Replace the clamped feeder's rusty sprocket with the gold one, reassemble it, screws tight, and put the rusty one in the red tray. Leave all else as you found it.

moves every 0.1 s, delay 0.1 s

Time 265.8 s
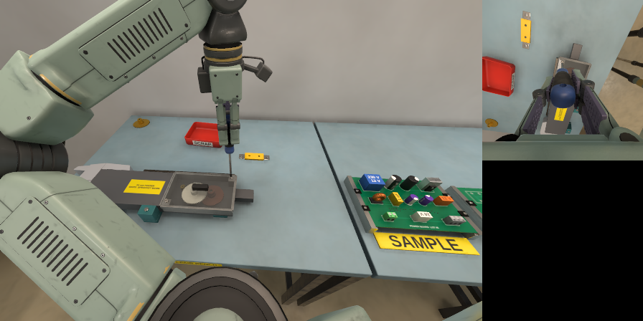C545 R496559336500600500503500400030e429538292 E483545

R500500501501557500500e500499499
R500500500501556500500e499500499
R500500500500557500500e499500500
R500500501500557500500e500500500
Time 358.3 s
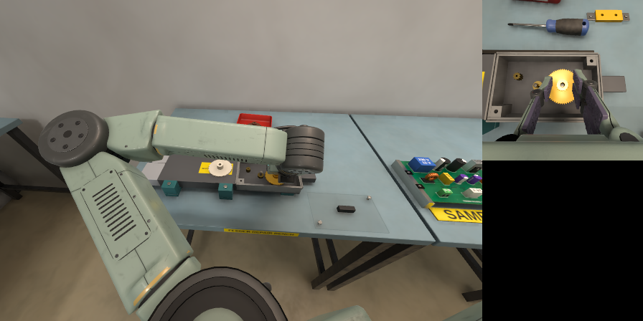C545 R532599343504582557600500493036e439549311 E483545

R474478502e476507478
R454485503e460521463
R445492503499500500500
R442494504
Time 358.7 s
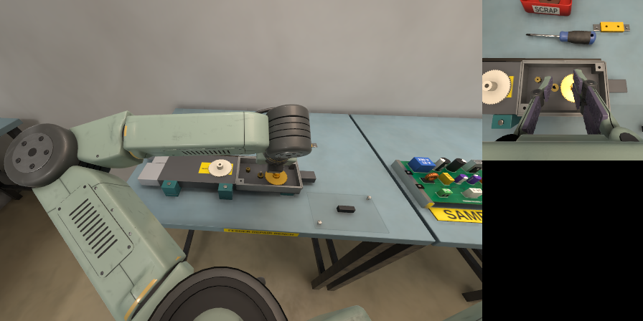C545 R521590344504582557600500493036e429552302 E483545

R442495504
R444495504
R454496503
R469497502
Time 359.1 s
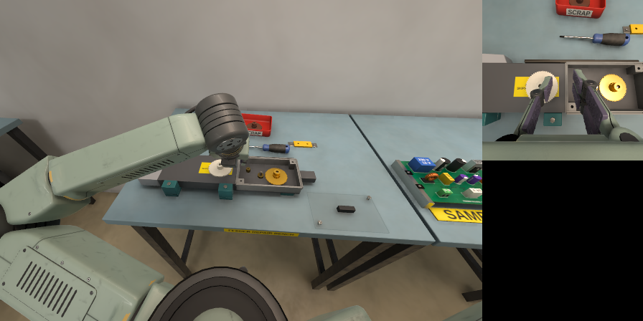C545 R496588346505582556600500493036e413565278 E483545

R485499501499500501500
hold
hold
hold
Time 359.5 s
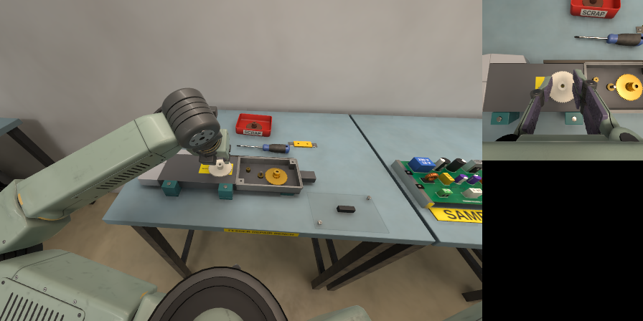C545 R487587346504583556600500492036e411569271 E483545

hold
hold
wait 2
R500507500
R500513500
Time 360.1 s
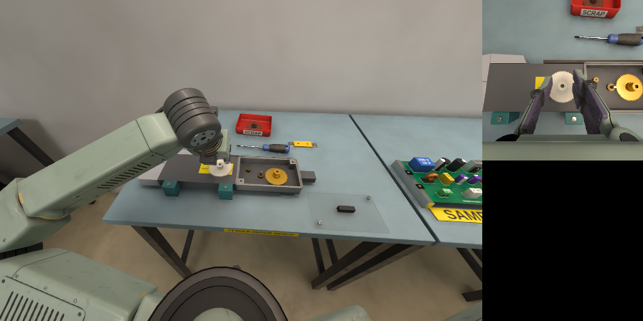C545 R487587346504583556600500493036e411569272 E483545

R500516500
R500514500
R500509500
R500503500
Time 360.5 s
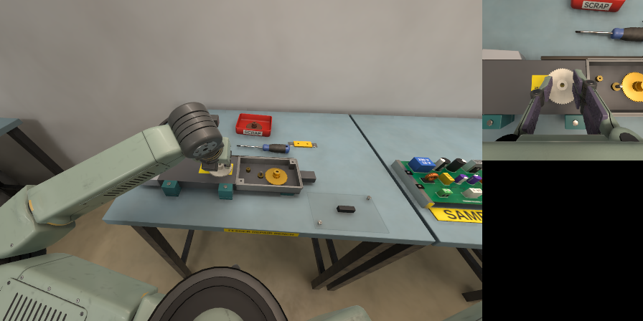C545 R487593346504583556600500493036e410572271 E483545

hold
hold
R500499500500500500464
hold
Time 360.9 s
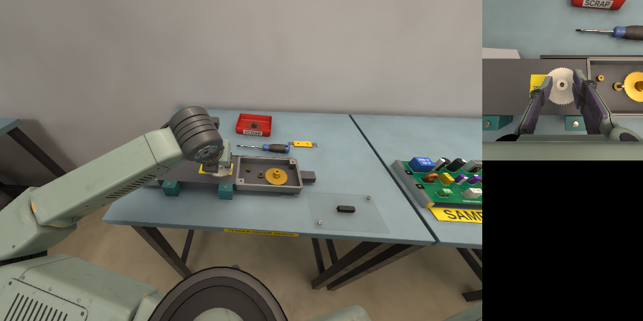C545 R487594346504583556600500493036e410573271 E483545

R500500500
hold
hold
hold
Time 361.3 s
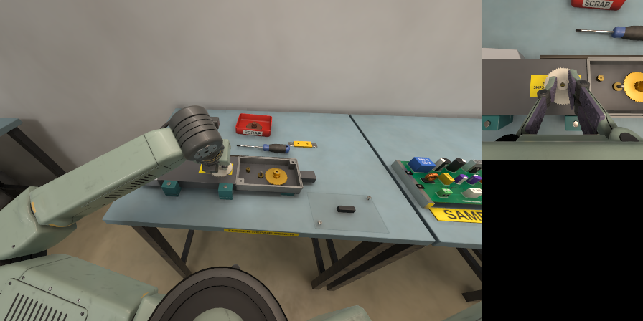C545 R487594346504583556600500493019e410573271 E483545

hold
hold
hold
hold
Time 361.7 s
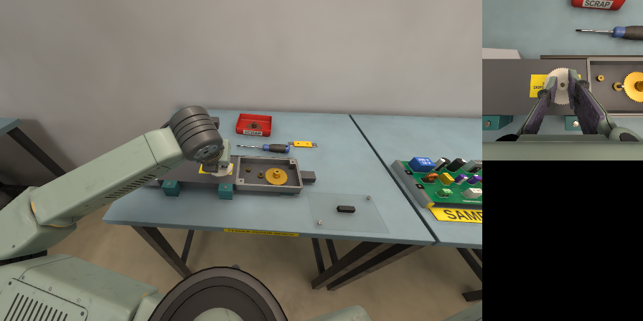C545 R487594346504583556600500493019e410573271 E483545

R508492499e503494510
R520485499
R536489498
R550497497
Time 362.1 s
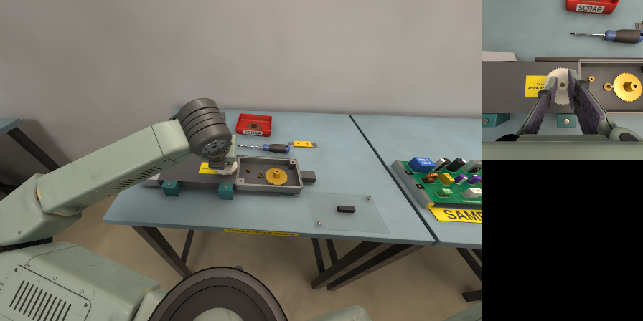C545 R493590346504583556600500493019e412569275 E483545

R555500496
R551501497
R536508498
R521514498
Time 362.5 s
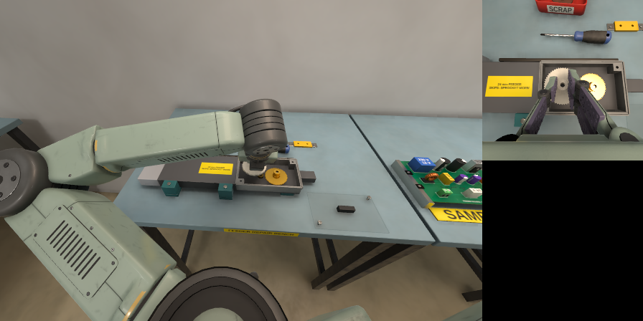C545 R516591345503583556600501493019e424555296 E483545

R507510499
R501503500
R500501500
hold
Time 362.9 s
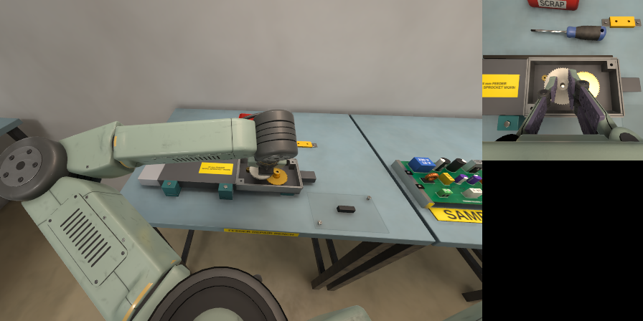C545 R519594344504583556600500493019e427554301 E483545

hold
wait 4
R500502500
R500503500
R501504500
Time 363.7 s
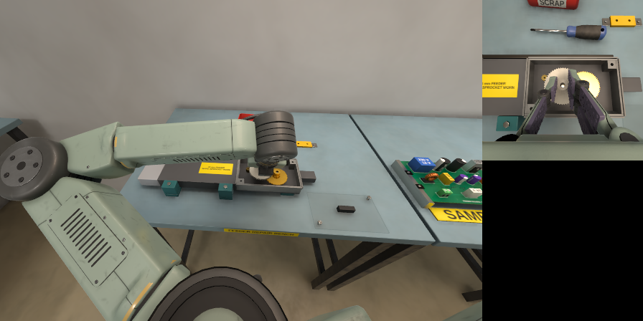C545 R519595344504583556600500493019e427554301 E483545

R501505500
R500505500
R500505500
R500505500
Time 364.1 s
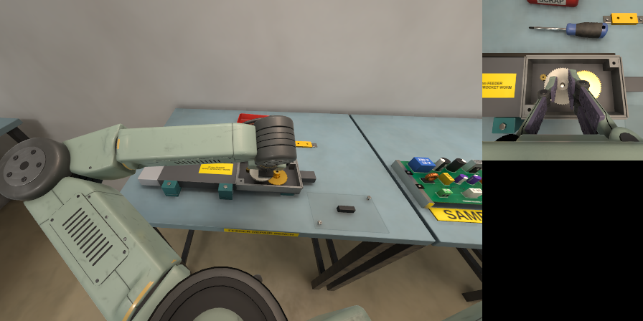C545 R519597344504583556600500493019e427555301 E483545

R500505500
R500505500
R500504500
R500502500
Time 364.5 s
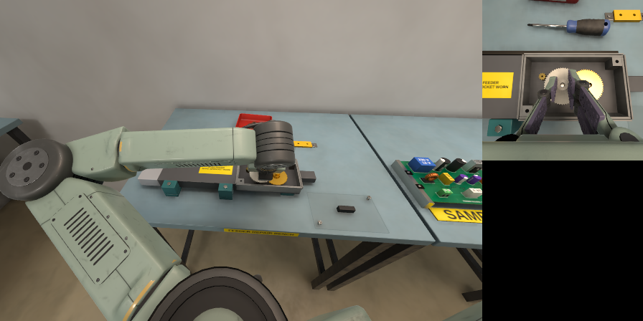C545 R519599344504583556600500493019e427555301 E483545

hold
hold
R500500500500500500517
hold
hold
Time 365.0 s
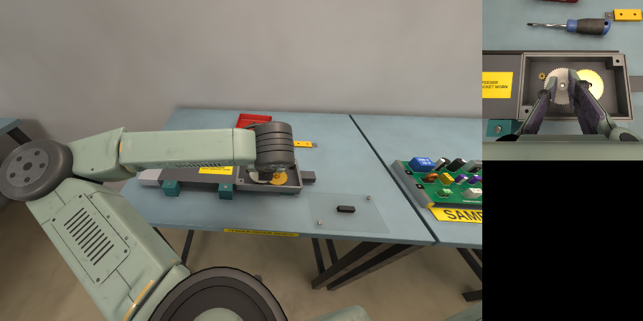C545 R519599344504583556600500493020e427556301 E483545

hold
hold
hold
R500493500e500501501
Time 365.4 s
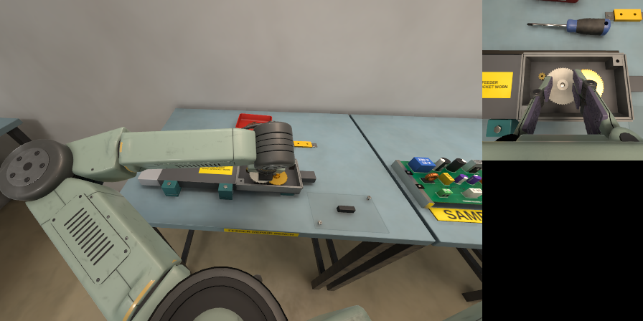C545 R519599344504583556600500493036e427556301 E483545

R500481500
R510478495
R530485485
R544494478
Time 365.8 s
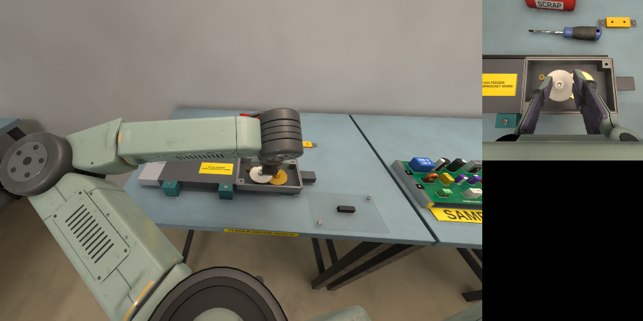C545 R523592342504583556600500493036e429553302 E483545

R549498476501500500500
R550500475e558476534
R552500474e566489538
R552500474e568490531
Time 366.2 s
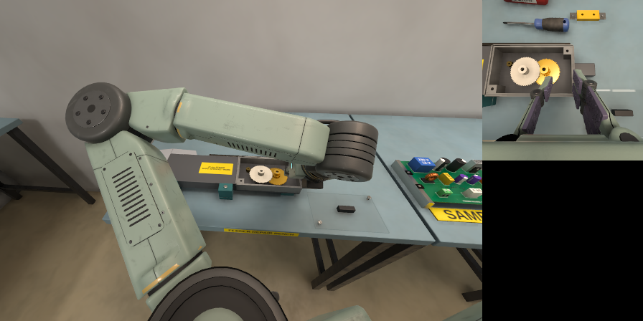C545 R545591332504582557600500493036e451540317 E483545

R552500474e569485521
R550500474501500499500e569497519
R550500475e569501514
R541506480e555499506
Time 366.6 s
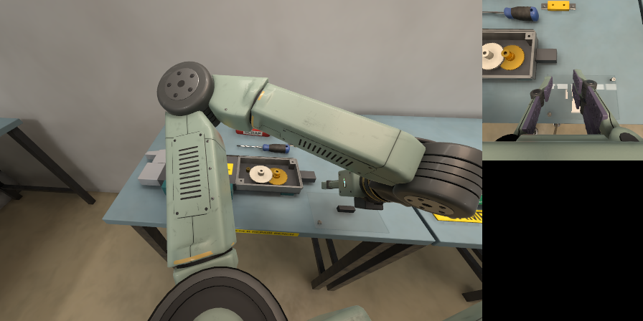C545 R567591320504582557600500493036e482536328 E483545

R524515487
R510516494
R503508499
R500502500
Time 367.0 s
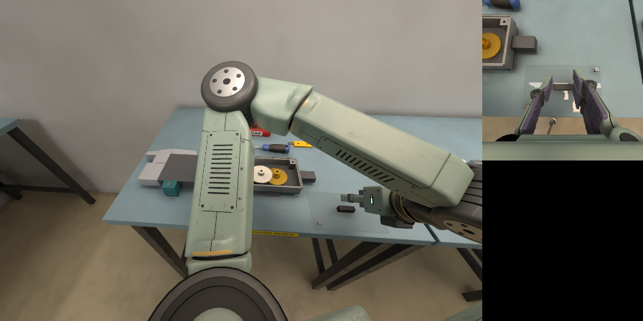C545 R577596315504582557600500493036e500537330 E483545

hold
hold
R500500500500500500524
hold
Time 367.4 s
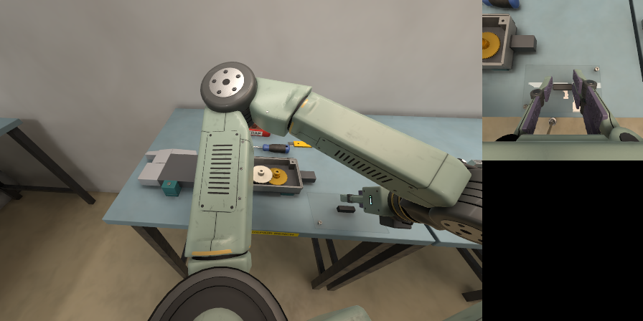C545 R577597315504582557600500493036e500537330 E483545

hold
hold
hold
hold
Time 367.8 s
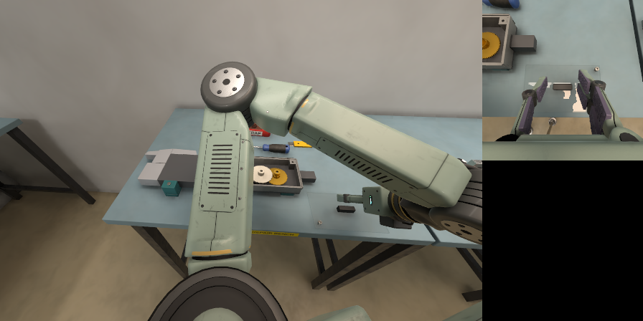C545 R577597315504582557600500493059e500537330 E483545

hold
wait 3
R500509500
R500517500
R501520500
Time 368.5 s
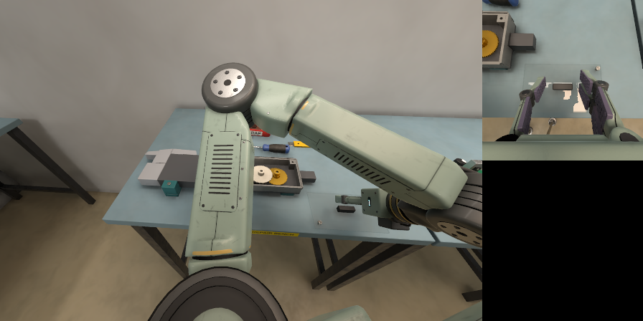C545 R577599315504582557600500493060e500537330 E483545

R500517500
R500510500
R500503500
hold
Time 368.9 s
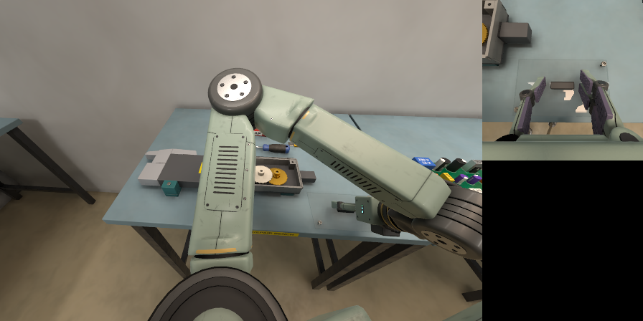C545 R577605315504582557600500493060e502540331 E483545

R500500500
R500500500500500500460
R500500500500500500460
R500500500500500500460
R500500500500500500460
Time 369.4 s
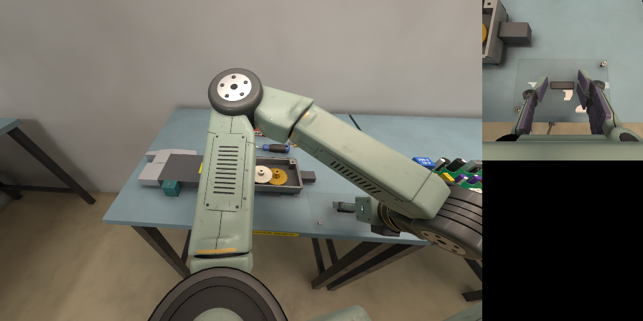C545 R577605315504582557600500493049e502540331 E483545

R500500500500500500460
R500500500500500500490
R500500500500500500490
R500500500500500500490
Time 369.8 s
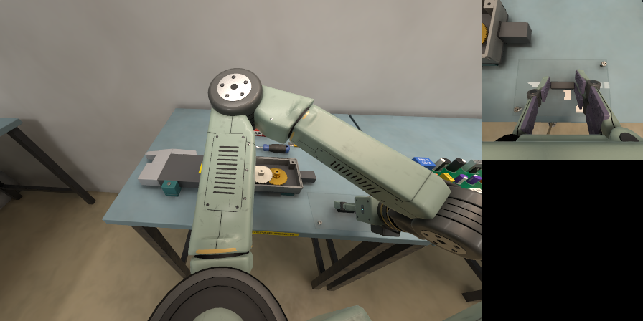C545 R577605315504582557600500493043e502540331 E483545

hold
hold
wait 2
R500486500
R500471500
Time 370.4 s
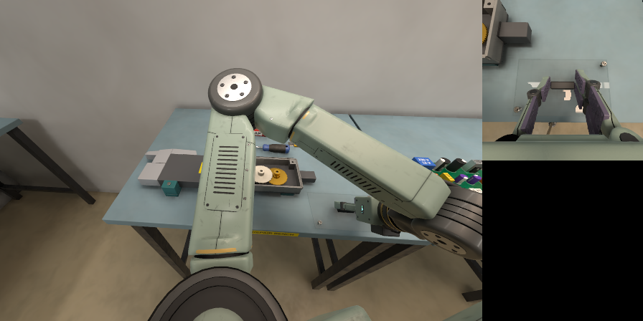C545 R577605315504582557600500493043e502540331 E483545

R498461501
R493461504
R478472512e468498497
R462485521e450509500
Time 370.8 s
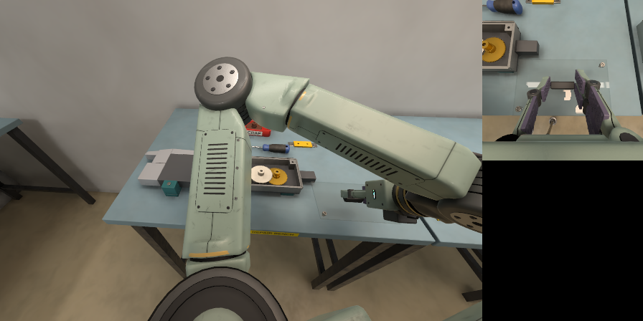C545 R576590316504582557600500493043e496534329 E483545

R454496525e441516498
R452499526
R452500526
R453500526
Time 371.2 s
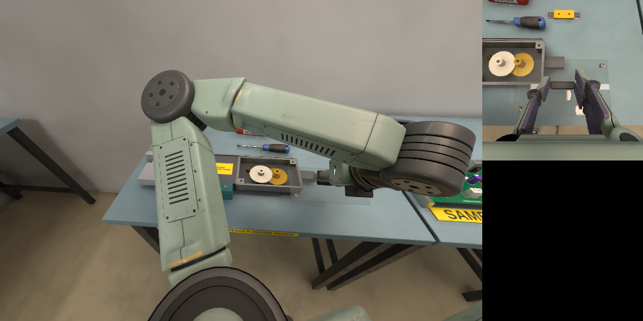C545 R557586326505582557600499493043e471541327 E483545

R452500527e438512471
R453501526e442510465
R456502523
R460505522
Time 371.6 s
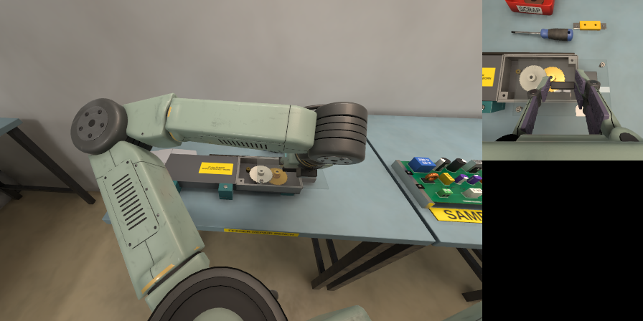C545 R536586338505582557600499493043e445548316 E483545

R477511513
R491515505
R499511500
hold
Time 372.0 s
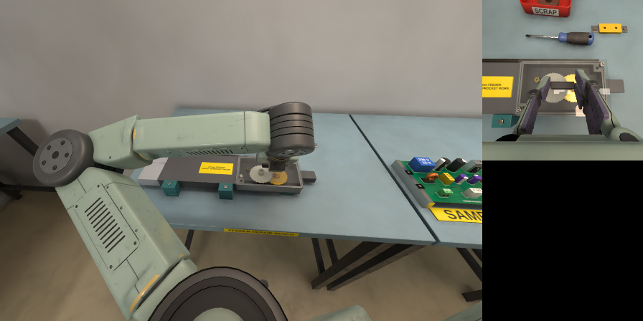C545 R525591344504582557600500493043e433556308 E483545

hold
hold
hold
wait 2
R500501500
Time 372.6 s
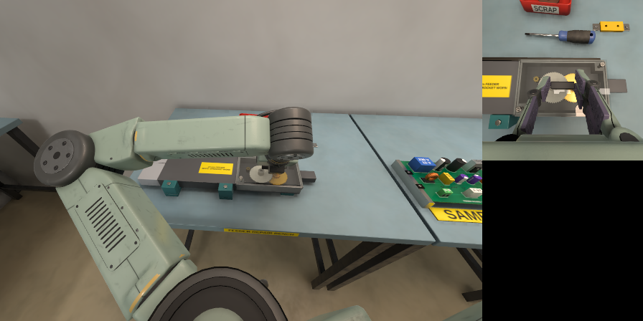C545 R525592344504582557600500493043e433556309 E483545

R500502500
R500503500
R500504500
R500504500
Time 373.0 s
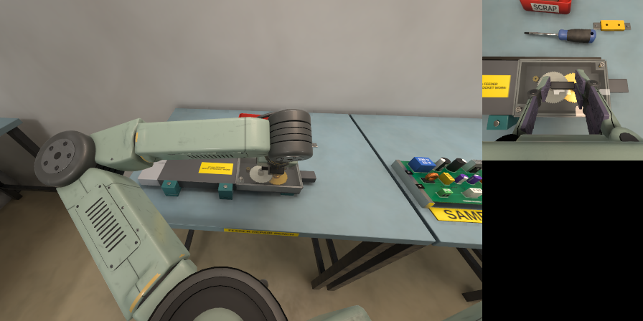C545 R525593344504582557600500493043e433557309 E483545

R500503500
hold
hold
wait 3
R500501500499501500511
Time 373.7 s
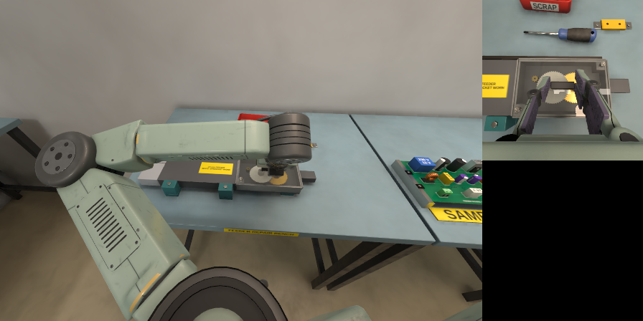C545 R525594344504582558600500493043e433557309 E483545

hold
R500501500500500500500
hold
hold
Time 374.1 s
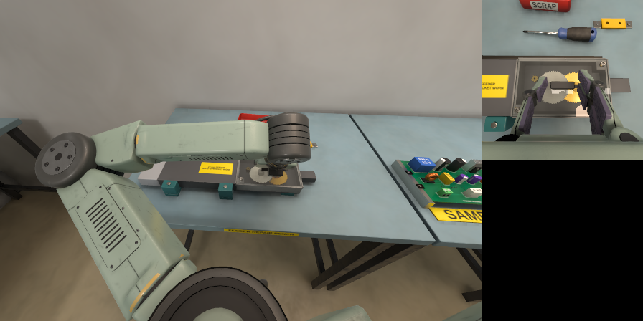C545 R525594344504582557600500493054e433558309 E483545

hold
R501494502499502501500
R502484505498506503500
R505484514494517509500
R509493527489531517500e513502515
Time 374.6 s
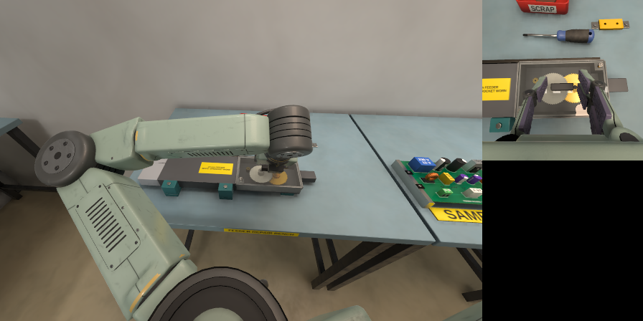C545 R525591345505583556599502489054e433556309 E483545

R511500536486540521500
R512502538485544521500
R513502538485547519500
R513502537485548514500e532492521
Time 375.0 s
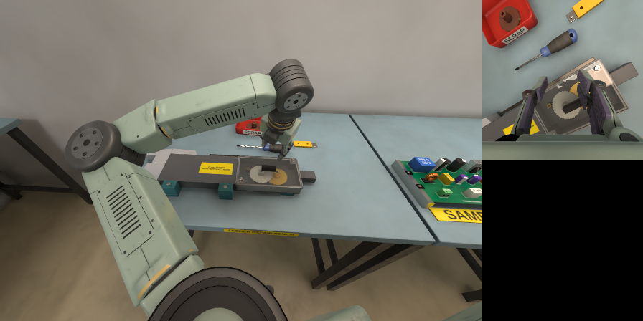C545 R530589359505594535574520436054e442556317 E483545

R513501538485548510500e535493521
R512501537486548509500e540492521
R510507530488540507500e537493517
R506514518493524504500e523501511
